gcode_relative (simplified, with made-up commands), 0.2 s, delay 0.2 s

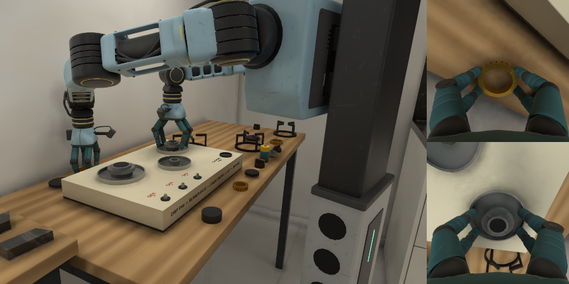R 452 63 83, 0 0 -100, 89 45 0, 65, tips 19 -41 131, 19 40 131, -19 40 131, -19 -40 131. L 578 297 15, 0 0 -100, -76 65 0, 51, tips 19 33 130, 19 -34 131, -19 -34 131, -19 34 131. Base. Camera -288 666 361, 65 -71 -28, -73 -68 3

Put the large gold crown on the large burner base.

T1 G91 G1 X-3.1 Y-19.5 Z15.5 A0.0 B0.0 C0.4 S65.2
T2 G91 G1 X-0.4 Y0.0 Z3.2 A0.0 B0.0 C0.0 S35.7
